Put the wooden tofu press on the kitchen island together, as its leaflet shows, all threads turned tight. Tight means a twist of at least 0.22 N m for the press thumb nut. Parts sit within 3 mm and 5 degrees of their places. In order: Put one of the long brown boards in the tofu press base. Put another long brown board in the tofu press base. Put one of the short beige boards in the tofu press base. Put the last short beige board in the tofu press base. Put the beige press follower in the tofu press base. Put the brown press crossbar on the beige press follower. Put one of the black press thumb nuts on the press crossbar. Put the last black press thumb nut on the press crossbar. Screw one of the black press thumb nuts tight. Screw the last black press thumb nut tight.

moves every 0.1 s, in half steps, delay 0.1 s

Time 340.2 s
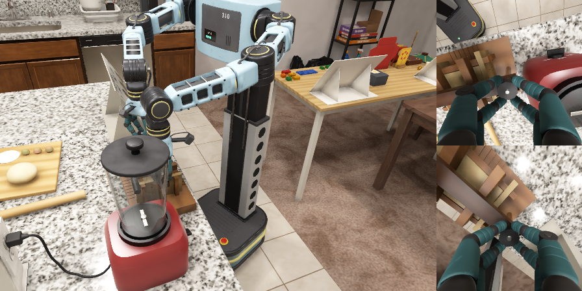C534 R447642474500600501411500546006t519489630i519511630m481514631r481488631e437576549 L472641421500600501508501400013t519511630i519482631m481489629r481509629e537573461

R503498503501648502500t499503498i500495498m500493497r500507497 L509498501500648500500
R503498503501644502500i500496498e508512499 L509498501498644501500t500497499i500508497r500496498
R503498503501608502500i500495498m500492497r500508497 L511498500498610501500
R503498503500564500500t500505499m500491497
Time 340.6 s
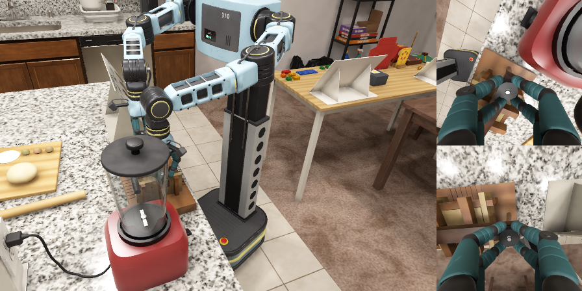C534 R447642474500600501474499596006t519488630i519511630m481514631r481488631e438577549 L471641421500600501432501427012t519511630i519483631m481489629r481510629e537573461

L510496498500526500500
Rt500503499i500498499m500494498r500505498 L509496496
Ri500497499
hold
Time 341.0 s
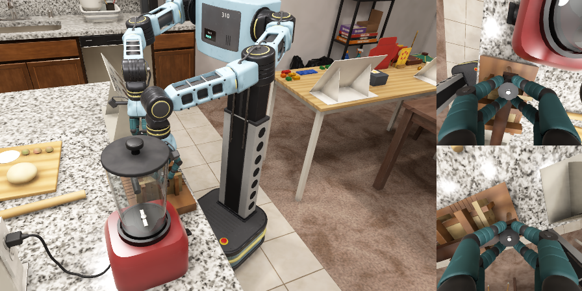C534 R447642474501600501492500600006t519488630i519511630m481514631r481487631e438578549 L471641421500600501419500441011t519511630i519484630m481490629r481510629e537573461

Rr500506498
Rt500502500i500498500m500496499r500504499 Lt500498499i500504499m500502499r500497499
Rt500501500i500499500m500499500r500501500 Lt500499500i500501500m500501500r500499500
Rt500498500i500502500m500502500r500498500 Lt500502500i500498500m500498500r500502500
Rt500496500i500504500m500504500r500496500 Lt500504500i500496500m500496500r500504500
Rt500492500i500508500m500507500r500493500 Lt500509500i500493500m500492500r500508500
Rt500492500i500510500m500507500r500492500 L509498496t500509500i500495500m500490501r500510501
Ri500507500m500504500r500495500 Lt500506500i500499500m500490501r500510501
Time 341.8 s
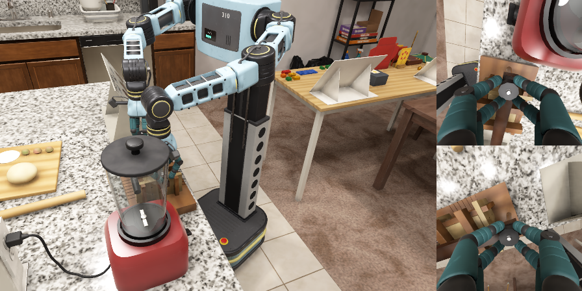C534 R447642474501600501492499600015t519484631i519515631m481518631r481483631e438578549 L472641421500600501419500441020t519516630i519480631m481486629r481514630e537573461

Lm500491501r500507501
R501498504500482500500 L501498504500482500500m500494501r500502500
R500498506500438500500 L500498506500444500500t500500501m500500501r500499501
R500498506500394500500 L500498506499404498500m500503500
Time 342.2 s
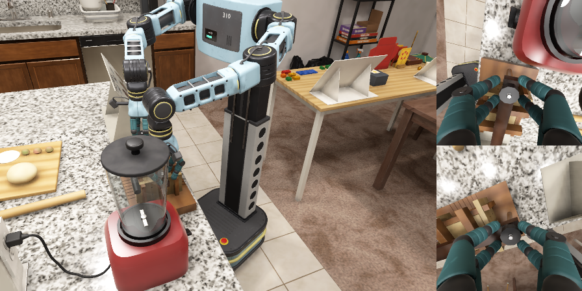C534 R448642473500600501486499599027t519478631i519521631m481521631r481478631e438578549 L473641420500600501423501437027t519522631i519478631m481475631r481523631e537573461

R500498504499366498500 L502498506499378498500
R501498504499356498500 L501498504499368498500m500502500
R500498504499352498500 L503498503500366500500
R500498504497352499500 L501496504500364500500
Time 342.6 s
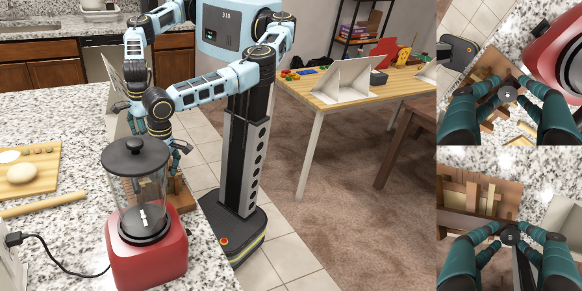C534 R447642474500600501423499564027t519478631i519522631m481521631r481478631e438577549 L473642420500600501479501402027t519522631i519479631m481477631r481522631e537573461

R500498504497352499500 L501496504499364498500
R500498504499352498500 L501496504499364498500m500501500
R500498504499350498500 L501498504499364498500e493494505
R500498504499350498500 L501498504497364499500
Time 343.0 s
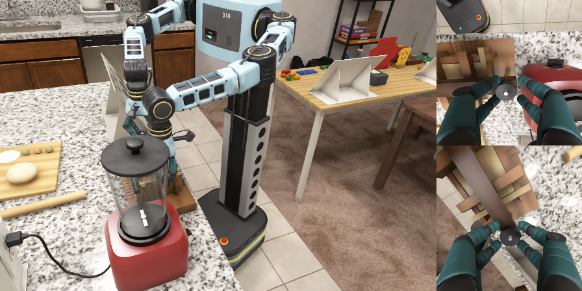C534 R447642474500600501400500496027t519478631i519522631m481521631r481478631e437576549 L473641420500600501545501411027t519522631i519479631m481477631r481521631e537574461

R501500504499350498500 L502498506498364501500
R501500504499368498500t500508501i500492501m500495500r500505500 L502498506500380500500t500494500i500504501m500505500r500494500
R501498504500412500500t500509501i500491501 L501498504500420500500i500499501
Rt500504500i500496500m500495500r500505500 Lt500494499i500499500m500505500r500494499
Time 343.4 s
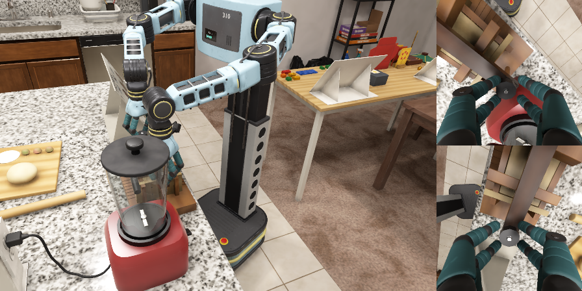C534 R447642474500600501436501423025t519479631i519521631m481521631r481479631e438576549 L473641420500600500594500466025t519520632i519479631m481479631r481521631e537573460

Rt500504500i500496500m500495500r500505500 L501498502500486500500t500495500m500505500r500495500
R499500503t500502499i500498499m500499499r500501499 Lt500499500i500502500m500503500r500498500
Rt500506499i500493498m500495498r500505498 Lt500497499i500507498m500505498r500495498
Rt500507497i500490496m500492496r500509496 Lt500495497i500511497m500508496r500491496
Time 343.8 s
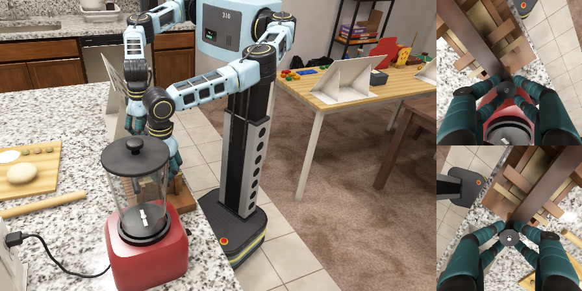C534 R447642474500600501452501412011t519487631i519514631m481515631r481484631e438576549 L473641420500600501599500483018t519514631i519479631m481485631r481514631e537573460

Rt500504498i500493497m500495498r500506498 Li500511497
Ri500494498m500496499 Lt500495499i500511497m500507498r500493498
Lt500495499i500511497m500504499
R501498504500516500500 L503498503500518500500m500503500
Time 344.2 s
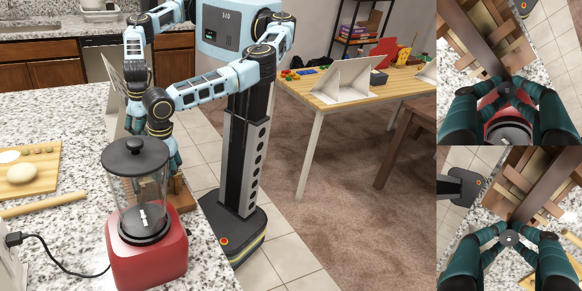C534 R447642474500600501452501412007t519489630i519512630m481513630r481486630e438576549 L473641421500600501599500483015t519512630i519482631m481489629r481506628e537573460

R501498504500560500500 L503498503500560500500
R501498504500602500500 L503498503500602500500
R501498504498632501500 L503498503500630500500
R501498504499642503500t499504499i500494498m500495498r500506498 L503498503500642500500
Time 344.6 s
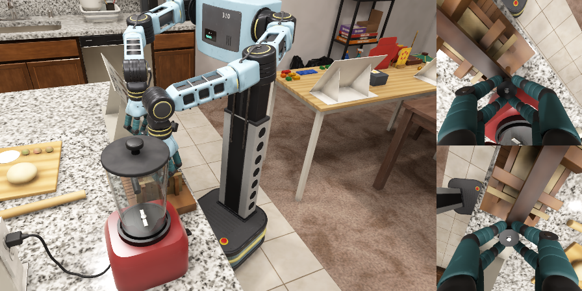C534 R447642474500600501431501428006t519489630i519511630m481513630r481486630e438576549 L473641420500600501591500459013t519511630i519482631m481490629r481506628e537573460

R501498504501646502500t499505499i500493497m500494498r500507498 L506498504500646500500
R502498506501646502500m500493498 L506498504500646500500
R502498506501646502500 L508498503500646500500r500498499
R502498506499646503500t500505498i500493497 L508498503500646500500
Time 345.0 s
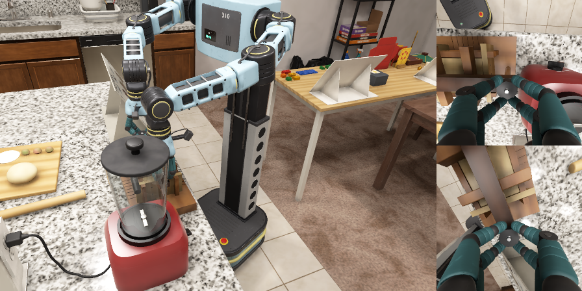C534 R447642474500600501400500501006t519489630i519511630m481513630r481487630e438576549 L472641420500600501533501406012t519511630i519482631m481490630r481506628e537573460

R502498506501646502500 L510498503500648500500m500502499
R504498505501648502500 L510498503500648500500
R504498505501648502500 L511498502501648502500
R503498503501630502500 L511500500501630502500
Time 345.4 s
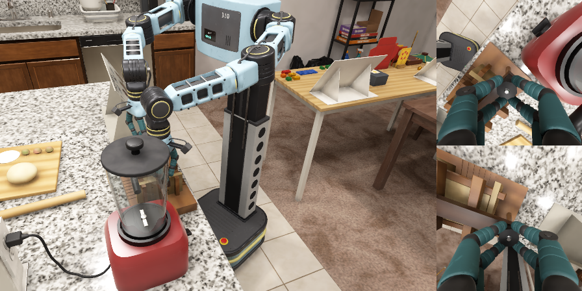C534 R447642474500600501442500582006t519489630i519511630m481513630r481486630e438577549 L472641421500600501444501417012t519511630i519483631m481490630r481506628e537573461

R503498503501586502500 L512498498500586500500r500497498
L512498498498544501500
hold
R503498503500504500500
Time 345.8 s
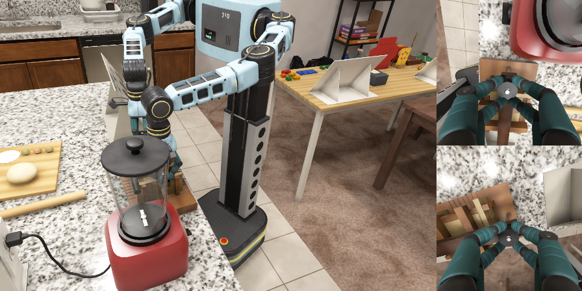C534 R447642474500600501485499599006t519489630i519511630m481513630r481486630e438577549 L472641421500600501413501451012t519511630i519484631m481490629r481506628e537573461

hold
Li500508497m501500500r500496498
Rt500504499i500494498m500495498 Li500507497
Rt500502499i500498499m500498499r500503499 Lt500498499i500503499r500499499
Rt500499500i500501500m500501500r500499500 Lt500501500i500499500m500499500r500501500
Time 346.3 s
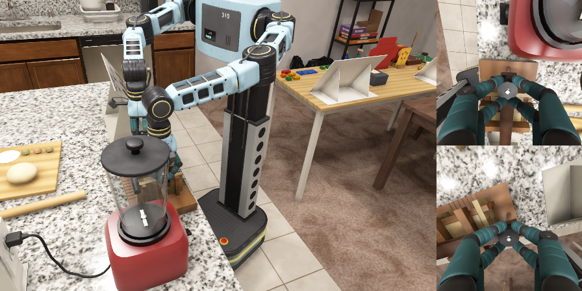C534 R447642474501600501487500599006t519489630i519511630m481513630r481486630e438577549 L472641421500600500412500453012t519512630i519484631m481490629r481507628e538573460

Rt500497500i500503500m500503500r500497500 Lt500503500i500497500m500497500r500503500
Rt500495500i500505500m500505500r500495500 Lt500505500i500495500m500495500r500505500
Rt500491500i500509500m500509500r500492500 Lt500508500i500492500m500489501r500511501
Rt500491500m500506500r500492500 Lt500507500m500488501r500514502
Rt500495501m500504501r500497501 Li500499501m500487502r500515503
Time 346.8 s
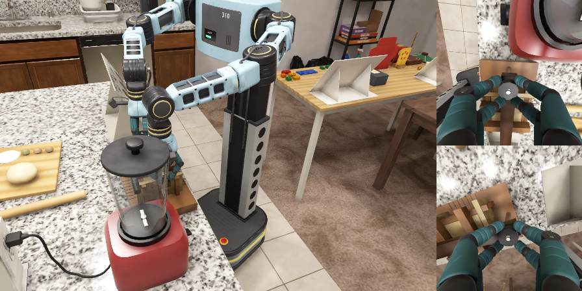C534 R447642474500600501487499599016t519483631i519516630m481518630r481481631e438577549 L472641421500600500412500453022t519517631i519479631m481487629r481511628e538573460

R503500501500496500500i500503501 L506500498500498500500i500502500m500490501r500512502
R501498504500462500500r500501500 L501500502500468500500m500497501r500505501
R500498506500416500500 L500498506499428498500m500502500r500499500
R500498506499378498500 L500498506499394498500r500496500
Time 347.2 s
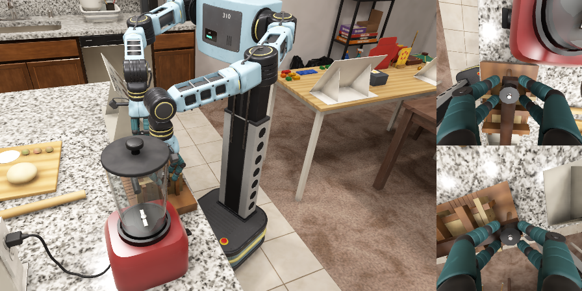C534 R448642473500600501482499598027t519478631i519521631m481522631r481478631e438577549 L473642420500600500414500449028t519522631i519478631m481475631r481526631e538573460

R500498504499358498500 L502496506499376498500
R501498504499352498500 L503498503500370500500
R501498502497350499500 L503498503500370500500
R500498504497350499500 L503498503500370500500
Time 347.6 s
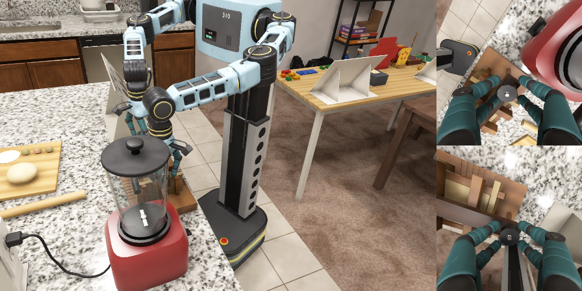C534 R447642474500600501420500560027t519478632i519522631m481522631r481478631e438576549 L473641420500600500462500407028t519522631i519478631m481478631r481522631e538573460

R500498504499352498500 L501498504500370500500
R500498504499352498500 L501498504499368498500m500502500
R500500504499350498500 L502498506499368498500
R501500504499350498500 L502498506499368498500m500501500
